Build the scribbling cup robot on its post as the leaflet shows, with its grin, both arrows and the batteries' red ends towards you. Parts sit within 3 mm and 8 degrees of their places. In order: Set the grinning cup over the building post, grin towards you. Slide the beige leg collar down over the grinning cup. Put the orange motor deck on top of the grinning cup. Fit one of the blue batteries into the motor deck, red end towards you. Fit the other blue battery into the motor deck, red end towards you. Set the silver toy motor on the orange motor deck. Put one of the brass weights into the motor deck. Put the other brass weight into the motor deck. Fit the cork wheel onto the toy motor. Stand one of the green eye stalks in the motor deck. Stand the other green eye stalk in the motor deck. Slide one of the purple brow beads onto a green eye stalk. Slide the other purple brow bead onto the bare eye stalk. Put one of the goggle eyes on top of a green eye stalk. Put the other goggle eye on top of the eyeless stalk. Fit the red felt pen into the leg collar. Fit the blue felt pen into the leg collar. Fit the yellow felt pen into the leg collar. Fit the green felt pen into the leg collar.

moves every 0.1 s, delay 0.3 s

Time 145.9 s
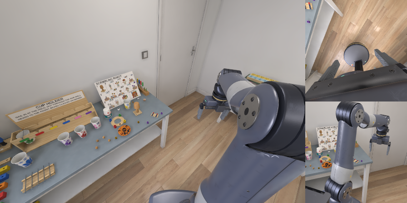C540 R573619357499600500600501495110e545534281

hold
R500502500
R500508500e500509500
R500517499e500518499
R500523499e500522500
R500526499e501521501
R500524499e500521501
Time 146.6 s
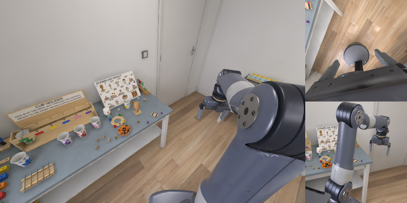C540 R573619357499600500600501495110e545533282

R500521500e500521500
R501519500e500520500
R500517499e500520499
R500510499e499518498
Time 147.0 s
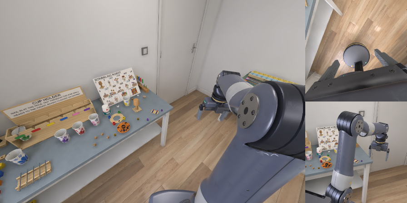C540 R573621357499600500600501495110e545534282

hold
hold
hold
hold
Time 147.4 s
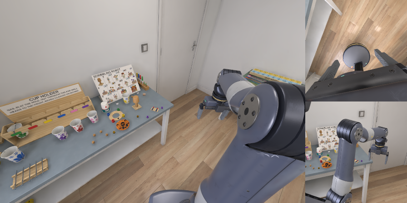C540 R573618357499600500600501495110e545534281

hold
B501499501
B506497505
B513494511
R501501501 B520490517
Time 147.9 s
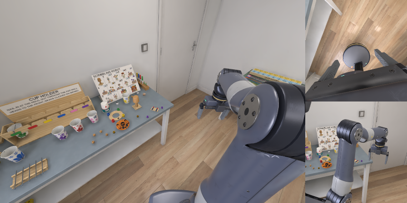C540 R573619357499600500600501495110e545534282

B527487522
B534484528
B541481533
B546479537
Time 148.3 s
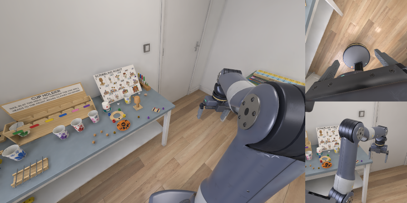C540 R573619357499600500600501495110e546534283

B551477542
B555475546
B559473549
B561472550
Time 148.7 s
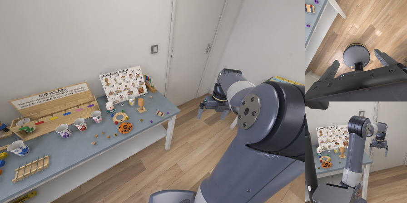C540 R573619357499600500600501495110e546534285

B563472552
B564472552
B566471554
B566471554
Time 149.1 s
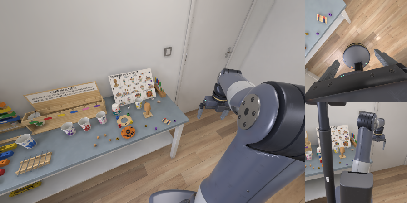C540 R573619357499600500600501495110e546534285

B564472552
B562472550
B558474548
B553476544
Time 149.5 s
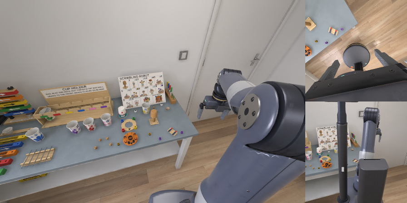C540 R573619357499600500600501495110e545534281

B550477541
B544479537
B538482532
B533485527
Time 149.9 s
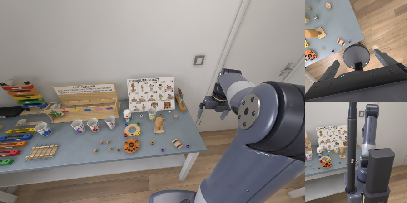C540 R573619357499600500600501495110e545534281

B527488522
B518491515
B511494509
hold
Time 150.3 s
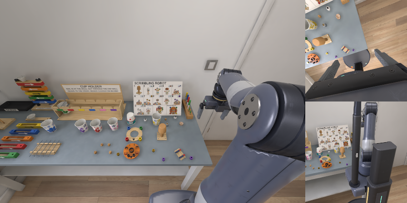C540 R573619357499600500600501495110e545534282

hold
hold
hold
hold
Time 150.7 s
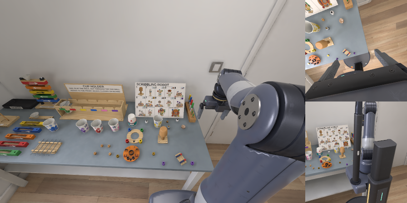C540 R573619357499600500600501495110e545534281

R492502503500500500460
R483504508501500500460
R471507514502499500463
R462509517502499500500
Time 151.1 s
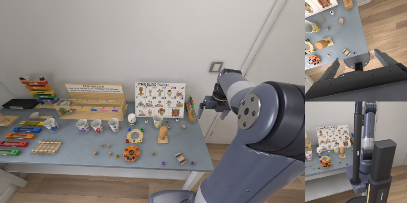C540 R573619357499600500600501495109e545534282

R455511520502499500500
R454512521502499500500
R453511522503500500500
R453511522503500500500
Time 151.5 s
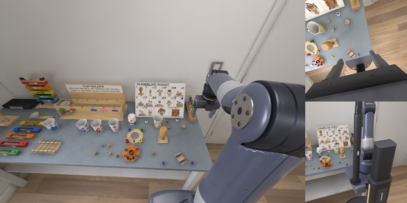C540 R559622364500600502600501496073e542535285

R454511522503499501500
R454511522503499501500
R452511522503499500500
R453511522503499500500
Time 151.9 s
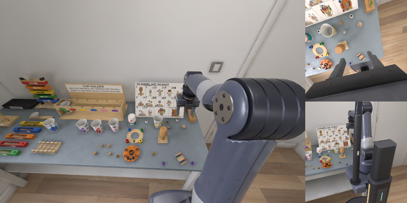C540 R538628373500600505600500496068e537537293

R453511522503499501500
R453511523503499501500
R454511522
R454511521503500500500
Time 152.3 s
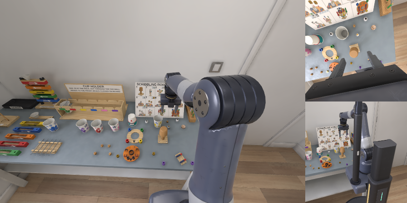C540 R515633384500600510600500498068e530542302

R454511521503499500500
R454511521503499501500
R454511522503499501500
R453511522503499500500
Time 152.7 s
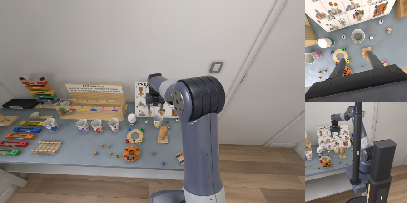C540 R494639394501599513600500499068e520549312

R454512521503499500500
R455515521
R458519520503500501500
R461524518
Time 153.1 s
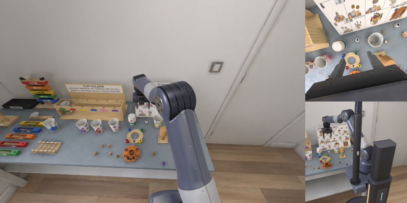C540 R476643403501599516600499500068e509560321

R472528512502499500500
R484529507
R494523503
R499516501501500501500
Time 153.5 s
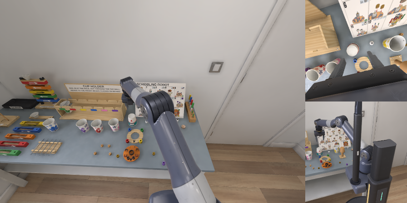C540 R459653411500598519600500500068e499576329

R501507500
hold
R501499499
hold
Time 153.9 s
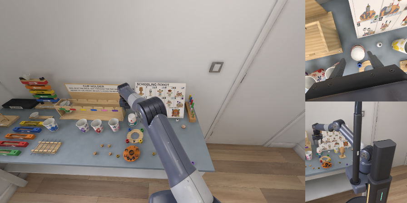C540 R456663413500598520600500501068e497580331

hold
hold
R502498498
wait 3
R502510498
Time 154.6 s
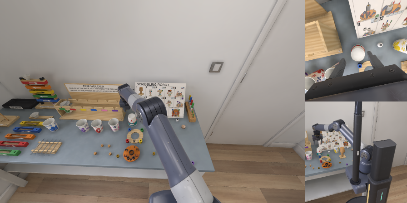C540 R456663412500598520600500501068e497580331

R502521497
R502528497
R501529498
R501521498
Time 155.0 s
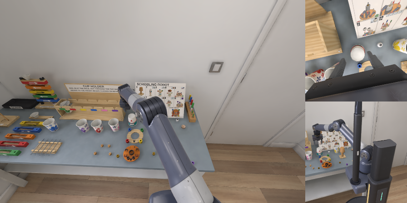C540 R456666412500598520600500501068e497581331

R501509499
R501502499
hold
hold
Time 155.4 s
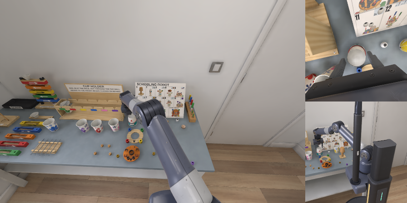C540 R456676411500598520600500500068e496584333

R501499499500499500497
R501499499500499500496
hold
R500499499500501500497
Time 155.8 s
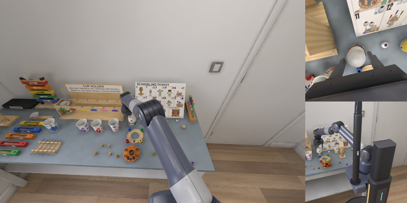C540 R456677412500598520600500501067e496585333

hold
R501499499500500500497
hold
R501498499500500500497
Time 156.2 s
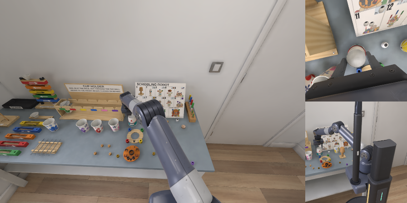C540 R456677412500598520600500501058e496585333

hold
hold
R501499499500500500497
hold
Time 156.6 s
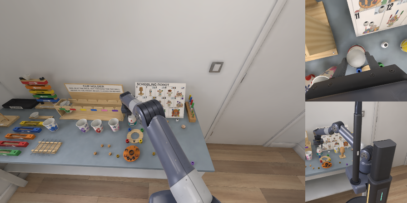C540 R456677412500598520600500501055e496585333

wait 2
R501499499500500501497
R501499499500500501496
R501499500501500500509
R500499500501500500497
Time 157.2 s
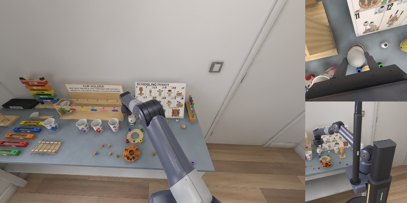C540 R456677411500598519600500501052e496585333

R500499499500500500500
hold
hold
hold
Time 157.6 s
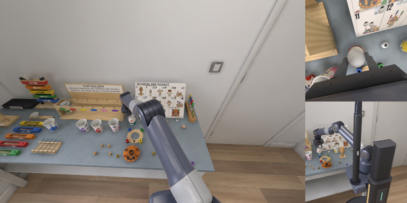C540 R456677412500598520600500501050e496585333

R501491499
R502483499
R505472496
R510465493
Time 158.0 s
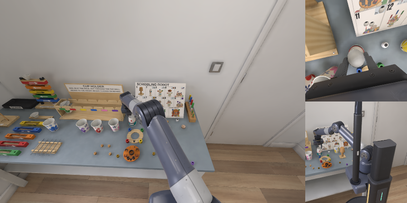C540 R456674412500598520600500501049e496584333

R520462487
R530466481
R536470477
R538475475
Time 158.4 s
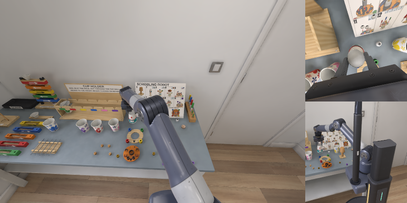C540 R463660408500598520600500501049e500573328

R541477474
R540477474
R540477474
R541478474
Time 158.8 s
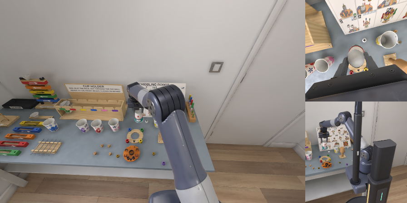C540 R479650397500598520600500501049e511557318

R541478474
R541478474500501499500
R541478474
R540480474
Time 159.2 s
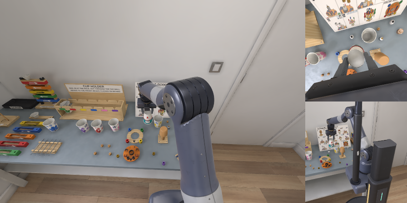C540 R496640387500598520600500501049e521545305

R536488477
R531498481
R521512487
R512521492
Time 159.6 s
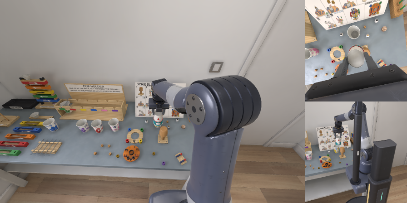C540 R512634376500598521600500500049e530537292

R505519497
R502510499
hold
hold
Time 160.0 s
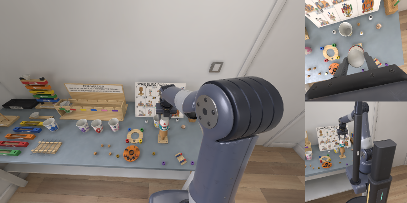C540 R517640374500598520600500500049e531537291

hold
hold
R500500500
hold
R500500500
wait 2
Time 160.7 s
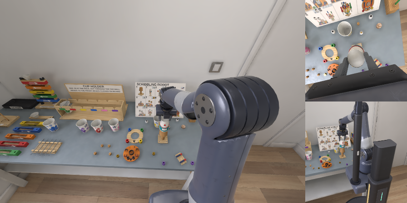C540 R516641374501598520600499500049e531537292

R500507499499500500500
R500515499
R500522500
R500525499
R500526499
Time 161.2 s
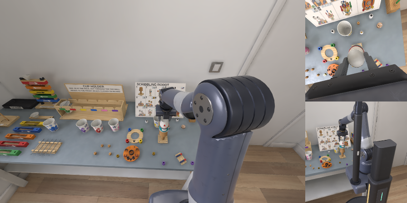C540 R516646374501598519600499500049e531538294

R501526499
R501524499
R500522499
R499517500500500500496
